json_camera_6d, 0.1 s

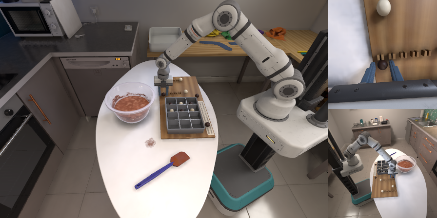R -3 -101 1059, 0 73 68, 100 -3 3, 35. Base. Camera 688, 1 -73 -69
{"arm": {"position": [-0.003, -0.101, 1.059], "rotation": [-0.039, -0.684, 0.729, 0.999, -0.026, 0.029], "gripper": 0.035}, "base": [0.000, 0.000, 0.000]}

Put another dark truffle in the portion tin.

{"arm": {"position": [-0.003, -0.099, 1.060], "rotation": [-0.039, -0.682, 0.730, 0.999, -0.023, 0.032], "gripper": 0.035}, "base": [0.000, 0.000, -0.001]}
